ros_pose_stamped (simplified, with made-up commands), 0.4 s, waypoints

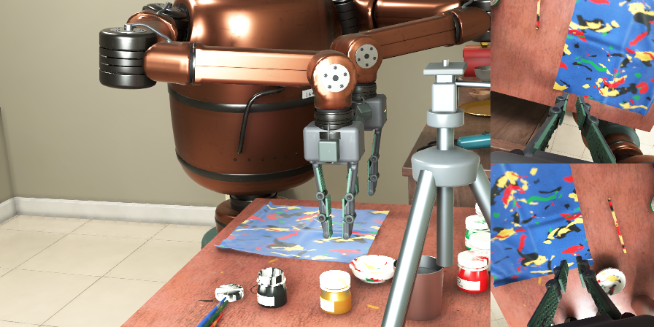R 647 -143 56, 0 0 -100, 70 71 0, 21. L 471 30 57, 0 0 -100, -70 -72 0, 21. Camera 1716 -796 511, -88 40 -26, 43 90 -7
right_pose: {position: {x: 0.6471, y: -0.1427, z: 0.0560}, orientation: {x: 0.378, y: 0.926, z: 0.000, w: 0.001}}
right_gripper: {position: 0.0213}
left_pose: {position: {x: 0.4707, y: 0.0302, z: 0.0572}, orientation: {x: -0.926, y: 0.376, z: -0.001, w: 0.002}}
left_gripper: {position: 0.0209}

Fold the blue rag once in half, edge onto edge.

right_pose: {position: {x: 0.6903, y: -0.1265, z: 0.0311}, orientation: {x: 0.374, y: 0.927, z: 0.000, w: 0.001}}
left_pose: {position: {x: 0.5078, y: 0.0517, z: 0.0316}, orientation: {x: -0.926, y: 0.377, z: -0.001, w: 0.002}}
